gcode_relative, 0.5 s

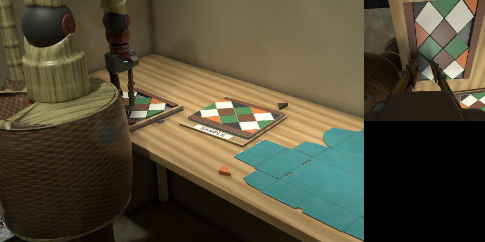R 299 209 61, 0 0 -100, 98 19 0, 36. Base. Camera -281 -1201 709, 44 79 -43, 86 -51 -5

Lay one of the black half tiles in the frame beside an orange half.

G91 G1 X-1.1 Y-1.0 Z-4.1 A-0.1 B0.1 C0.7 S26.4
